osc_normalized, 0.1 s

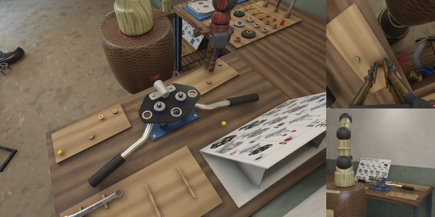R 342 226 887, 0 0 -100, -92 40 0, 18. Camera 807 -197 1422, -54 20 -82, 43 90 -7

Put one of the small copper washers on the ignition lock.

[0.021, -0.051, 0.079, 0.000, 0.000, 0.000, 1.00]
